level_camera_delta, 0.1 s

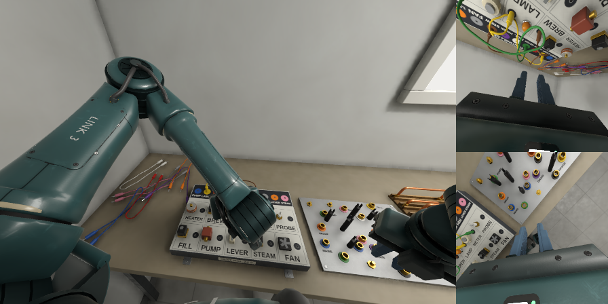R 324 350 135, 17 97 19, 73 1 -69, 22. L -5 357 299, -20 64 74, -96 1 -27, 22. Base. Head 20 34. Camera 536, 0 56 83, 100 0 0

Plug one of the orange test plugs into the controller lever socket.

R499500500500500500500 L499500500500500500500 B497517476 E499500
